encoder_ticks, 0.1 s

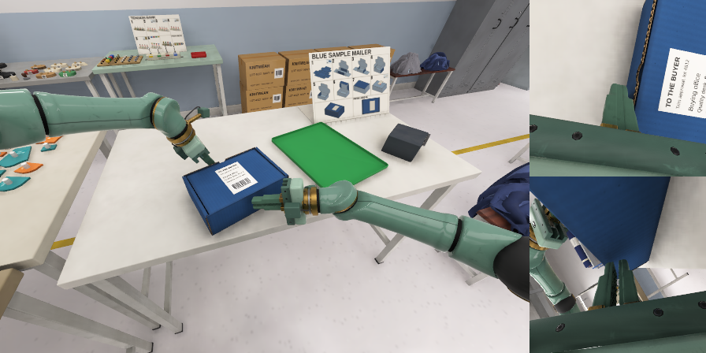R joints 74 28 -88 87 -39 30 7, 513 71 872, 3 97 -24, -26 -22 -94, 6. L joints 112 41 -120 77 -81 54 -36, 649 241 878, 28 -31 -91, -75 -66 0, 0. Torso joints 250. Base. Head 7 44. Camera 186 11 1288, 71 9 -69, 13 -99 0
2886,2368,1049,3041,1603,2394,2133,6,3327,2509,682,2924,1124,2664,1635,0,250,0,0,2048,2130,2548

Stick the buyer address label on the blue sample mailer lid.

2932,2463,1032,3166,1606,2366,2191,46,3375,2534,693,2928,1137,2731,1581,40,250,0,0,2048,2131,2548
